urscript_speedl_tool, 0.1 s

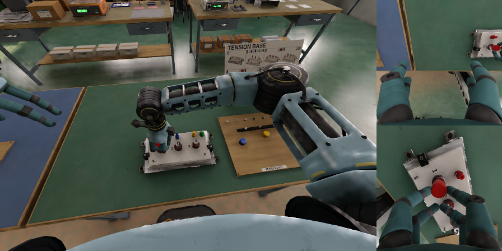R -96 475 247, 0 100 0, 22 0 98, 21, tips 18 -19 131, 19 19 131, -19 8 128, -19 -7 128. L -400 259 202, 0 100 0, 99 0 13, 112, tips 19 66 131, 19 -66 131, -19 -66 131, -19 66 131. Base. Camera 570, 0 81 58, 100 0 0

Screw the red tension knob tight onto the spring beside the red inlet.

speedl(in_tool([0.004, -0.038, 0.005, 0.00, 0.00, 2.07]), a=5) # right
rq_move(240) # right
set_thumb([0.000, 0.000, 0.000]) # right
set_index([0.000, 0.000, 0.000]) # right
set_middle([0.000, 0.000, 0.000]) # right
set_ring([0.000, 0.000, 0.000]) # right
speedl(in_tool([0.000, 0.000, 0.000, 0.00, 0.00, 0.00]), a=5) # left
rq_move(0) # left
set_thumb([0.000, 0.000, 0.000]) # left
set_index([0.000, 0.000, 0.000]) # left
set_middle([0.000, 0.000, 0.000]) # left
set_ring([0.000, 0.000, 0.000]) # left
set_base([0.000, 0.000, 0.00])
